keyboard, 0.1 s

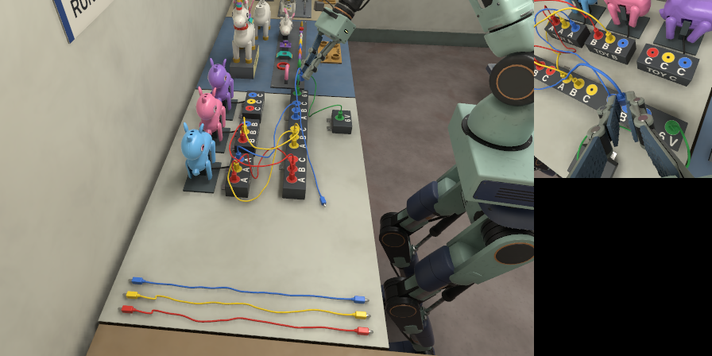R 123 583 1060, -52 78 -35, -56 0 83, 11. Base. Camera 749, 0 70 72, 100 -1 0

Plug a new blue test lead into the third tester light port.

> a1 f20 w6 k1 e2 j1 x11
